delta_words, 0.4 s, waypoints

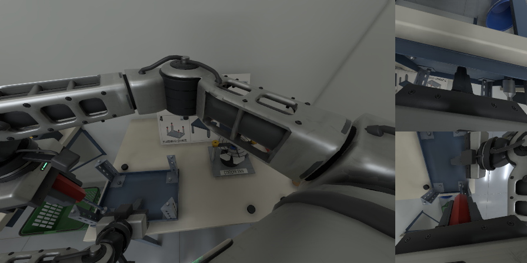R -286 309 110, 0 100 0, 23 0 -97, 29. L -195 480 134, -5 70 72, -100 0 -7, 0. Base. Head -26 46. Camera 499, 0 72 70, 100 0 0

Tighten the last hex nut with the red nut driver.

R down 3 close 10 L left 1 down 4 near 1 tipnear 1 B500500500 E499499
